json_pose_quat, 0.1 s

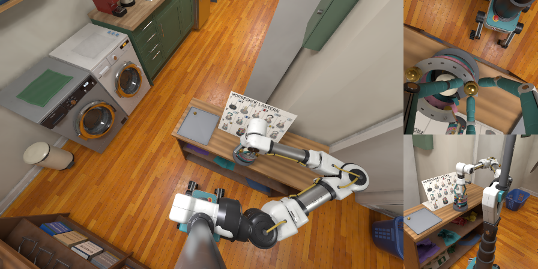R 397 -154 147, 0 0 -100, 26 97 0, 30, tips 0 -22 200, 19 11 200, -18 11 200. Base. Camera 59 7 1010, 40 11 -91, 25 -97 0
{"arm": {"position": [0.397, -0.154, 0.147], "rotation": [0.000, -0.129, -0.992, 0.001], "gripper": 0.030, "thumb": [0.000, -0.022, 0.200], "index": [0.019, 0.011, 0.200], "middle": [-0.018, 0.011, 0.200]}, "base": [0.000, 0.000, 0.000]}

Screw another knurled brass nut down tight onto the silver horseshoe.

{"arm": {"position": [0.398, -0.154, 0.146], "rotation": [0.001, 0.128, -0.992, 0.000], "gripper": 0.031, "thumb": [0.000, -0.021, 0.199], "index": [0.018, 0.010, 0.199], "middle": [-0.018, 0.010, 0.199]}}
